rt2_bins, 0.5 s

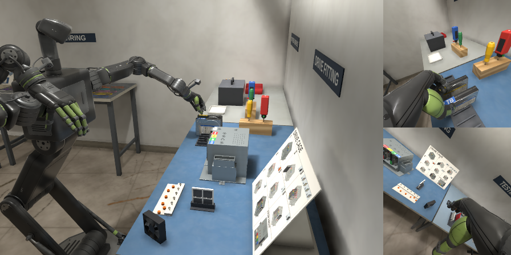R 310 -366 380, 0 0 -100, 100 0 0, 96, tips 15 -12 123, 21 106 124, 4 106 125, -13 107 122, -28 104 102. L 541 509 158, 45 -1 -90, -8 -100 -3, 34, tips 15 -22 124, 21 -71 125, 4 -71 125, -13 -71 122, -28 -73 110. Base. Camera 828 -1040 676, -21 91 -37, 98 21 -3

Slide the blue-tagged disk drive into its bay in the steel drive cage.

0 128 128 128 128 128 128 0 128 128 128 128 128 128 128 128 128 128 128 128 128 128 128 128 133 115 128 128 128 165 128 128 128 128 128 128 128 128 128 128 128 128 128 128 128 128 128 128
